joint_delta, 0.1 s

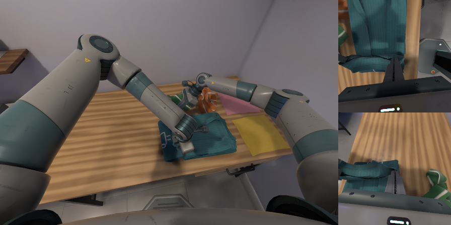R joints 65 31 -84 78 -76 61 -53, 636 -68 937, -13 57 -81, 99 2 -14, 3. L joints 92 -4 -124 117 63 -62 54, 414 -87 939, 17 -7 -98, -96 -24 -15, 3. Torso joints 864. Base. Head -3 52. Camera 132 -6 1582, 61 -3 -79, -5 -100 0

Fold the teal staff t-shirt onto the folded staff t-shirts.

R500501501500501500498498 L500498500498501499500498 B500496500
